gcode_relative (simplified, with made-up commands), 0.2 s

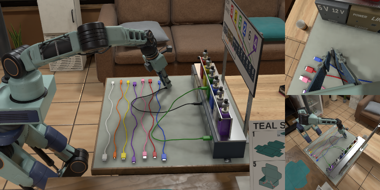R 608 219 811, 36 23 -90, 54 -84 0, 18. Base. Camera 507 -1218 1623, -1 85 -52, 100 -1 -3

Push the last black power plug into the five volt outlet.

G91 G1 X0.4 Y-0.3 Z-5.8
